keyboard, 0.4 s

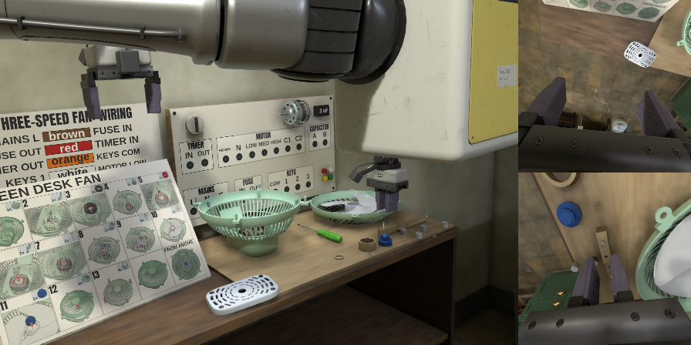R 319 338 1109, 0 100 0, -56 0 83, 18. L -231 29 748, 0 100 0, 78 0 62, 94. Base. Camera 431, -1 20 98, 100 6 0

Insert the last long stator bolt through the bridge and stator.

R> d1 f34 w1
